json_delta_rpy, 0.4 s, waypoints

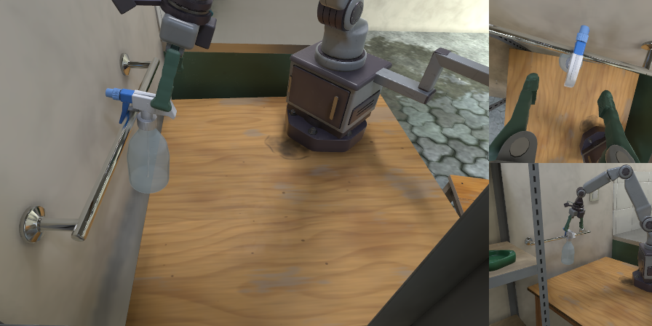R 460 -45 1072, 24 -24 -94, -71 -70 0, 100. Camera 691 369 1353, -49 -50 -71, -72 69 1

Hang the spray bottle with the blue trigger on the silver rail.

{"arm": {"position": {"x": -33.6, "y": 32.7, "z": 26.6}, "rotation": {"roll": -0.1, "pitch": -0.3, "yaw": 0.0}}}
